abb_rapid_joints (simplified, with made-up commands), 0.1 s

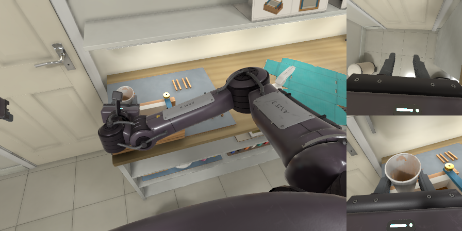R joints 73 13 -108 99 20 -96 -84, 566 32 193, 92 -18 -34, -22 -97 -7, 53. L joints 126 67 -121 110 -77 -15 -52, 531 387 257, 43 24 -87, 2 -97 -26, 39. Torso joints 812. Base. Head -16 54. Camera 127 -18 654, 56 -16 -81, -28 -96 0
T_ROB_R: MoveAbsJ [72.8,13.5,-107.6,99.1,19.7,-95.7,-84.4], v10, fine, tool0;
T_ROB_R: g_MoveTo 53.0;
T_ROB_L: MoveAbsJ [125.8,67.0,-121.4,110.3,-77.1,-14.8,-52.4], v10, fine, tool0;
T_ROB_L: g_MoveTo 39.0;
Set_torso [812.0];
Set_base [0.0,0.0,0.0];
Set_head [-16.0,53.8];

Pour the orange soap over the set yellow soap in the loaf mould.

T_ROB_R: MoveAbsJ [71.8,14.4,-105.5,99.9,17.4,-95.6,-88.2], v100, fine, tool0;
T_ROB_R: g_MoveTo 52.2;
T_ROB_L: MoveAbsJ [125.8,67.1,-121.4,110.3,-77.1,-14.8,-52.5], v10, fine, tool0;
Set_base [0.1,-0.2,0.0];
